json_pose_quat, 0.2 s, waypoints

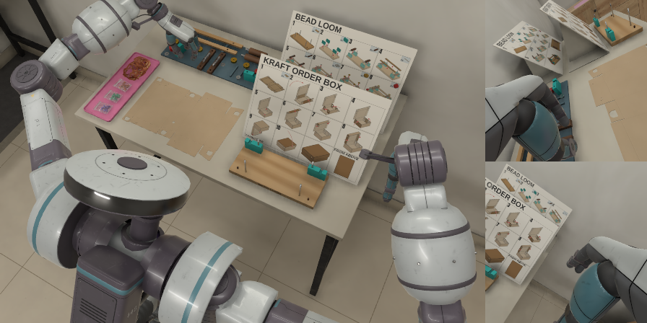R 545 -478 1127, 0 1 -100, 100 0 0, 119, tips 21 -14 152, 30 130 154, 6 130 155. L 834 341 905, 1 -3 -100, -22 97 -4, 13, tips 22 -35 153, 23 -81 155, 9 -55 93. Base. Camera -93 -442 2068, 45 28 -85, 47 -88 -5
{"right": {"position": [0.545, -0.478, 1.127], "rotation": [0.002, -0.707, -0.707, -0.002], "gripper": 0.119, "thumb": [0.021, -0.014, 0.152], "index": [0.030, 0.130, 0.154], "middle": [0.006, 0.130, 0.155]}, "left": {"position": [0.834, 0.341, 0.905], "rotation": [0.005, -0.111, 0.994, -0.018], "gripper": 0.013, "thumb": [0.022, -0.035, 0.153], "index": [0.023, -0.081, 0.155], "middle": [0.009, -0.055, 0.093]}, "base": [0.000, 0.000, 0.000]}

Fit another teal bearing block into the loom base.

{"right": {"position": [0.546, -0.478, 1.127], "rotation": [0.003, -0.707, -0.707, -0.002]}, "left": {"position": [0.873, 0.381, 0.895], "rotation": [0.004, -0.027, 1.000, -0.004], "middle": [0.009, -0.054, 0.093]}}
